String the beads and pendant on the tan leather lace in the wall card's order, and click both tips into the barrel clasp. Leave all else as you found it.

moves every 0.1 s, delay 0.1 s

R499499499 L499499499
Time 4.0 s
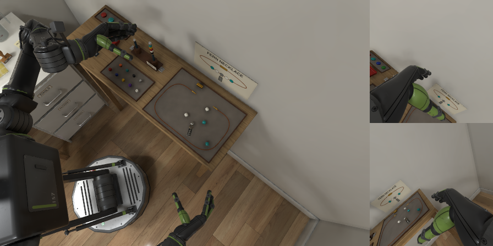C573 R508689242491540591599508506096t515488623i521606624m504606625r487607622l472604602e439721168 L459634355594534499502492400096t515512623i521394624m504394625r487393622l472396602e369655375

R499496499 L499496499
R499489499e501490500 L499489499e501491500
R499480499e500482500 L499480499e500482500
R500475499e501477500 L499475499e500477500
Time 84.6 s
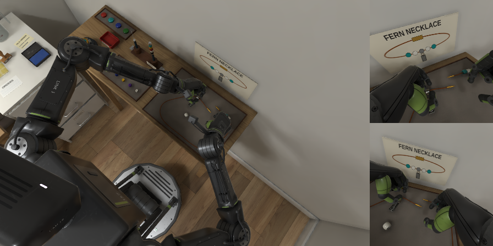C573 R526709317479591536576492565015t515526624i515567625m506543575r490540566l478539560e540693214 L515712343534589471435500424006t518468606i518438608m506457574r490460566l478461560e411644348

R454501509499510504500 L499499500
R458502509499509504500
R465501507499507503500e479506528
R473501505499505502500e484502522
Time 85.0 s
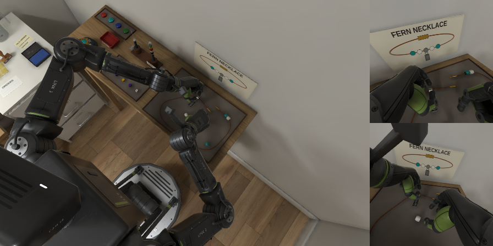C573 R504710321479590538585498552015t515526624i515567625m506543575r490540566l478539560e527700231 L514712344537588470436500423006t518468606i518438608m506457574r490460566l478461560e408645348

R483500503499504501500
R492499501
hold
hold
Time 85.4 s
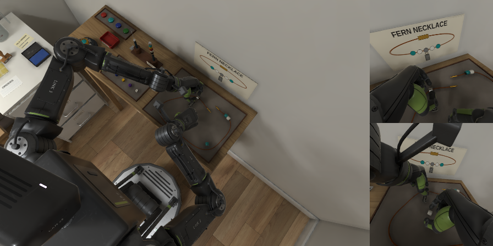C573 R498710323480590538588499548015t515526624i515567625m506543575r490540566l478539560e524701235 L513712344537588470436500423006t518468606i518438608m506457574r490460566l478461560e408645348

hold
hold
R501499498 L500499498
hold
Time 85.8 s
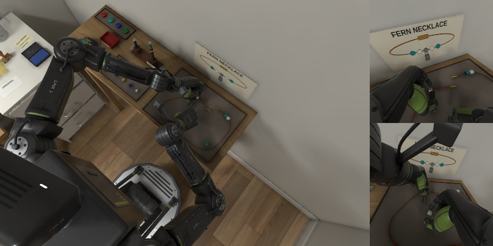C573 R498710323480591538588499548015t515526624i515567625m506543575r490540566l478539560e524701235 L514712344537588470436500423006t518468606i518438608m506457574r490460566l478461560e408645348

hold
R500499499 L500498498
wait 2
R506505501500499500500
R511511504500498500500
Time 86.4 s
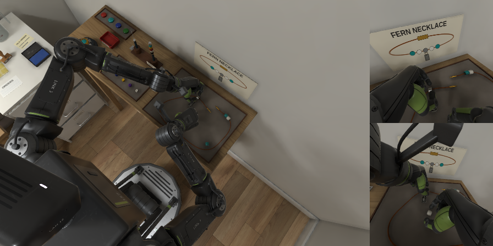C573 R498710323480590538588499548015t515526624i515567625m506543575r490540566l478539560e524701235 L514712344537588470436500423006t518468606i518438608m506457574r490460566l478461560e408645348

R510515504500498500500
R505515502
R502512500
R500507499
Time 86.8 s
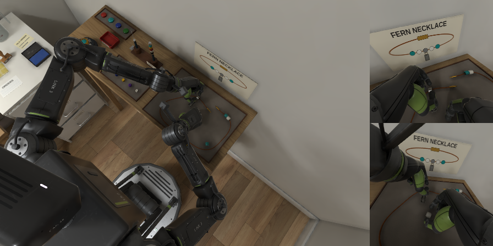C573 R502717324479591537587500550015t515526624i515567625m506543575r490540566l478539560e525702231 L514712344537588470436500423006t518468606i518438608m506457574r490460566l478461560e408645348

R500504499
hold
L500500500
hold
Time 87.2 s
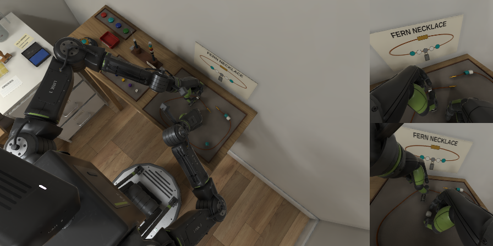C573 R502718324479590537587499550014t516526624i515567625m506543575r490540566l478539560e525703231 L514712344537588470436500423006t518468606i518438608m506457574r490460566l478461560e408645348

R499502499t498500500
R499501499500500500500
hold
Rt498500501
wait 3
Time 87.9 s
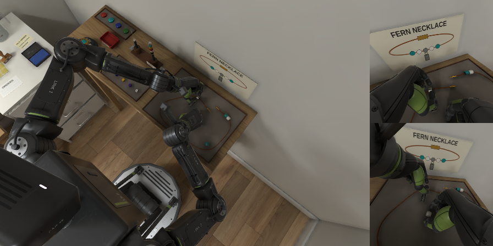C573 R502718324479590537586500550014t516526625i515567625m506543575r490540566l478539560e525703231 L514712344537588470436500423006t518468606i518438608m506457574r490460566l478461560e408645348

Rt499506500i500496500
hold
Rt500507499i500496500
Rt499508499i500496500
Rt499507499i500496500
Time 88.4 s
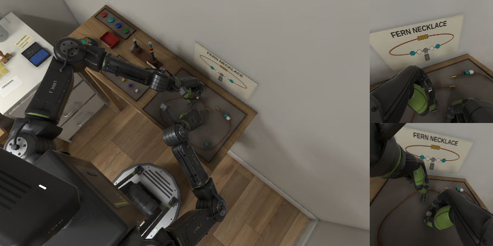C573 R502718324479590537586500550007t516531625i516562625m506543575r490540566l478539560e525703231 L514712344537588470436500423006t518468606i518438608m506457574r490460566l478461560e408645348

R500501499i500495500
Rt499502499i500499500
Rt499506498i501496498m500500499r500500499l500500499
Rt499511497i501492497m500500497r500500497l501500497
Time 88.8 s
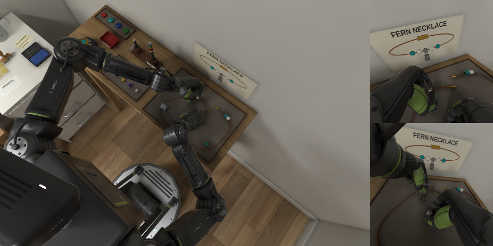C573 R502718324479590537586500550004t517533625i516560626m506543575r490540566l478539560e525703231 L514712344537588470436500423006t518468606i518438608m506457574r490460566l478461560e408645348

Rt500513496i502490496
Rm500500497r500500497l501501497
Rm500500497r500500497l501501497
R500498499i501491497m500500497r500500497
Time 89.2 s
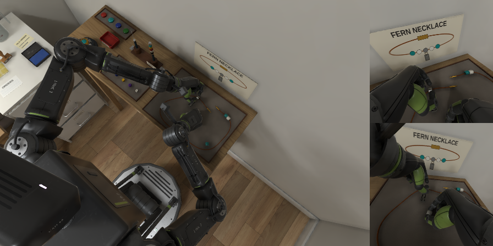C573 R502718324479590537586500550002t517534624i516559625m506544571r490540563l479539556e525703231 L514712344537588470436500423006t518468606i518438608m506457574r490460566l478461560e408645348

R503487498500499500500m500500497r500500497l500500498
R509476497501498500500t500509497i501492498m500500497r500501497l500500498
R524477493504496500500t500505498i500495499m500500497l500500498e520488485
R540486489506493501500t500504499i500496499m500500497l500501499e528488466 L501499497501500501500
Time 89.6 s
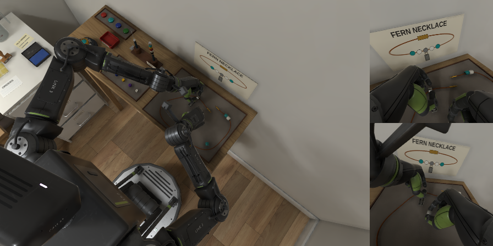C573 R505712324478590538585499552002t516535624i516560625m506544567r490540559l479540553e527701231 L514712344537588470436500423006t518468606i518438608m506457574r490460566l478461560e408645348

R550494486507491502500t500505499m500501499r500502500 L507501491504501504500
R552498485508491502500i501495499l500501501 L513503485507503508500
R550498486508491501500i501496499m500500501r500501501 L516504482509504510500
R545498488507492501500l500500501 L516504483510504510500e538489486
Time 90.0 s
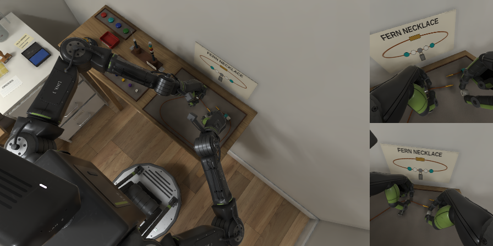C573 R526710319471585543578495562003t516534624i516560625m506545566r490542559l478541553e538696214 L517713340529592475434500425006t518468606i518438608m506457574r490460566l478461560e414644347

R535499491506494500500 L514505484509503510500e535490485
R524499493504496500500 L511503488507502508500
R512499497502498500500 L505501493504501504500
L500500498
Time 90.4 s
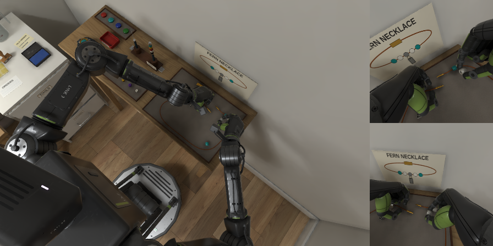C573 R540710316466582547573491568003t515534624i516560625m506544566r490542559l478541554e543691202 L523716335515598485431500427006t518468606i518438608m506457574r490460566l478461560e429640341

L498499500
Rt502505499m500500501
R498499499
hold
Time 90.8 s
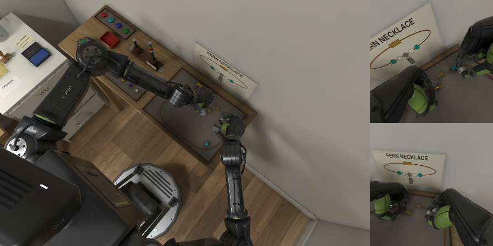C573 R540710316466582547573491568003t516534624i516560625m506544567r490542559l478541554e543692202 L523716335515598485431500427006t518468606i518438608m506457574r490460566l478461560e429640341

hold
hold
hold
R497498501 L498499501
hold
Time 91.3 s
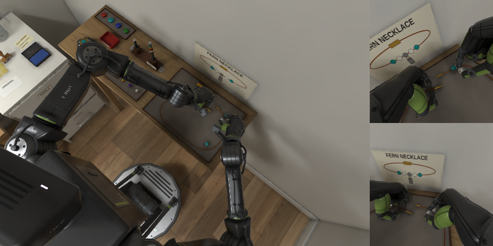C573 R540710316466582547573491568003t517534625i516560625m506544567r490542559l478541554e543692202 L523716335515598485431500427006t518468606i518438608m506457574r490460566l478461560e429640341

hold
hold
L499504505500505500500
L500509510500509500500
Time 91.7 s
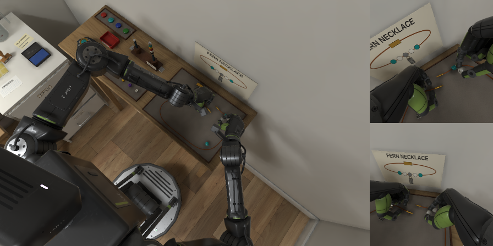C573 R540710316466582547573491568003t517534625i516560625m506544567r490542559l478541554e543692202 L523716336515598485429500429006t518468606i518438608m506457574r490460566l478461560e428641341

L500512510500508500500
L500511507500505500500
L500508503500503500500
R499499499 L499506500
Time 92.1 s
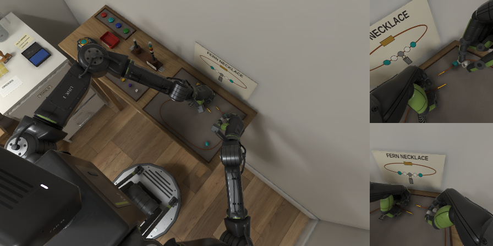C573 R540710316466582547573491568003t517534625i516560625m506544567r490542559l478541554e543692202 L523721339513598484423499436006t518468606i518438608m506457574r490460566l478461560e428644342

hold
L498502499
Li500500501
hold
Lt499496501i500504501
hold
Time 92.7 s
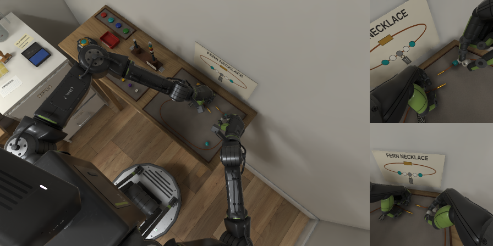C573 R540710316466582547573491568003t517534625i516560625m506544567r490542559l478541554e543692202 L523721339513598484423500436006t518468606i518438607m506457574r490460566l478461560e428644342

Lt500496500i501505500
Li500505500
Li500505500
Lt500499501i500504501
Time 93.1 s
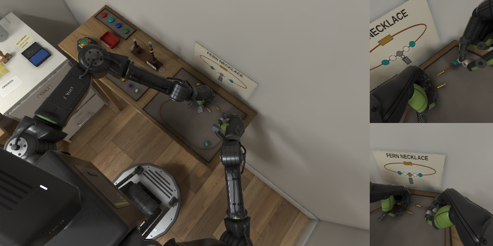C573 R540710316466582547573491568003t517534625i516560625m506544567r490542559l478541554e543692202 L523721339513598484423500436000t518464606i519443607m506457574r490460566l478461560e428644342

Lt500503500i501504500
Li501504500
Li501504500
Lt500502501i500504500
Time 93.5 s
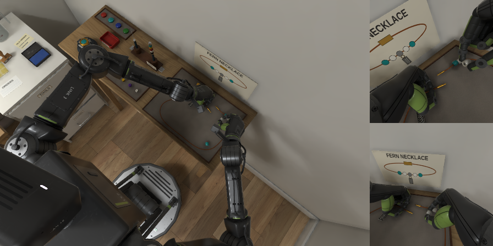C573 R540710316466582547573491568003t517534625i516560625m506544567r490542559l478541554e543692202 L524722339513598484423500436000t518465605i520449607m506457574r490460566l478461560e428644342

Lt500500501i499500500
Lt500496500i500502499m500500499r500500499l501500499
Lt501494498i501504497m500500497r500500497l501500497
Lt500494498i501505497
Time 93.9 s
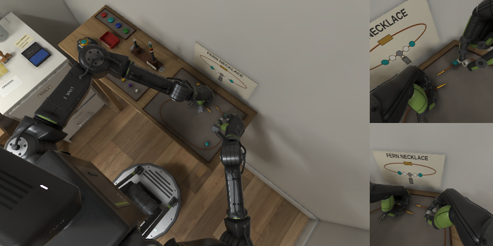C573 R540710316466582547573491568003t517534625i516560625m506544567r490542559l478541554e543692202 L523722339513598484423500436000t518464605i520451607m506457574r490460566l478461559e428644342

Lm500500497r500500497l501500497
Lm500500497r500500497
R498499501501499499500 L498500499m500500497l501499498
R493499506502498493500 L498495499497499498500m500500497r500500497l500500498
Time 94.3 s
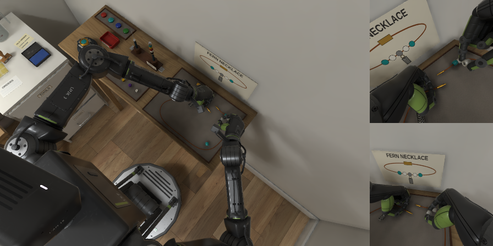C573 R540710316466582547573491568003t517534625i516560625m506544567r490542559l478541554e543692202 L523722339513598484423500436000t518463605i520451607m506456570r490460562l479461556e428645342

R489499512504497487500 L498490499493499496500t500494498i501506497m500500497l500500498
R486499515505497483500 L497488499489498495500t500495498i501505497m500500497r500499497l500500498
R486501515505497483500 L497490500488498494500t500497499i500504498m500500497l500499498
R487505512504497485500e493509509 L497492499487498494500i500503498m500499499r500498499l500499499e488504505
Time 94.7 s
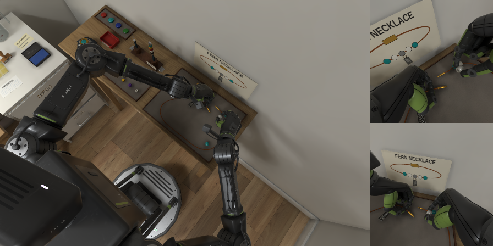C573 R536710321480584550566474570003t517534625i516560625m506544567r490542559l478541554e539696206 L523718338519594473424496435000t518463606i520451607m507456565r490460558l479460553e423645344

R491509509503498489500e493508506 L497493499487498494500l500499500e490504504
R494507505502499494500 L498495499492499496500t500497499m500500502r500499501l500500501
hold
Lr500500501l501500501
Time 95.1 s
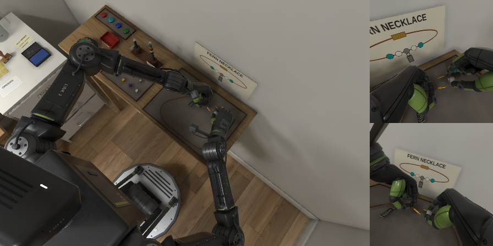C573 R533713325490584553560463571003t517534625i516560625m506544567r490542559l478541554e537698208 L523716338526588461425493434000t518463606i520451608m507456565r490458558l478459552e420646345

hold
hold
hold
R495501500499505498500 L498499499500494500500
R492502500498509497500 L498499498500488500500
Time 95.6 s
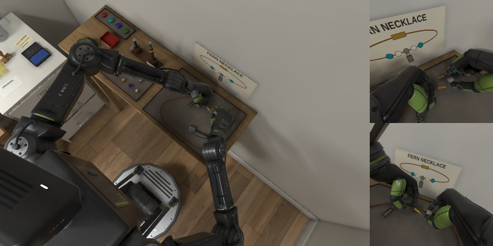C573 R533713325491584553560462570003t517534625i516560625m506544567r490542559l478541554e536699208 L523716338526588461426492433000t518463606i520451608m507456566r490458559l479459553e420646345

R492501499499507498500 L497499498500485500500
R497499499 L497499498500486500500
R500499499500501500500 L498499499501491500500
hold
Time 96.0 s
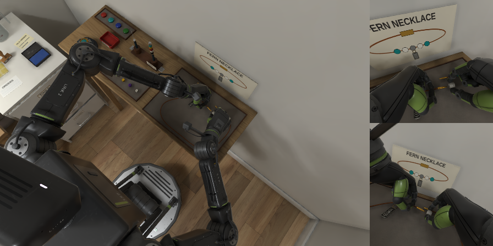C573 R531714325497585553565462566003t517534625i516560625m506544567r490542559l478541554e534702210 L522716338533588466439492421000t518463606i520451608m507456566r490458559l479459553e420647345

R499499500 L500499499500500500500
hold
hold
hold
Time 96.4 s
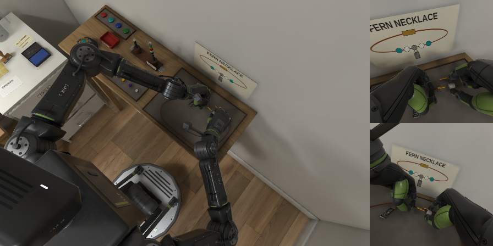C573 R531714325497585553565462565003t517534625i516560625m506544567r490542559l478541554e533702210 L523716338534588467441493419000t518463606i520451608m507456566r490458559l479459553e420647345

R498499500
R497499502500499501500
R496499503
R495499505
R493499506
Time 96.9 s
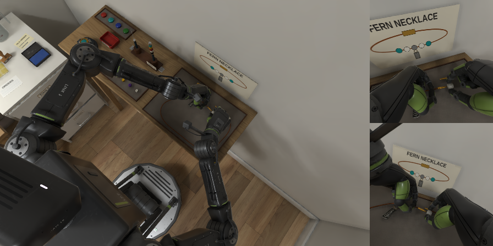C573 R531714326496585553565463566003t517534625i516560625m506544567r490542559l478541554e533702211 L523716338534588467441493419000t518463606i520451608m507456566r490458559l479459553e420647345

R492498506
R492498506
R492498506
R492498506
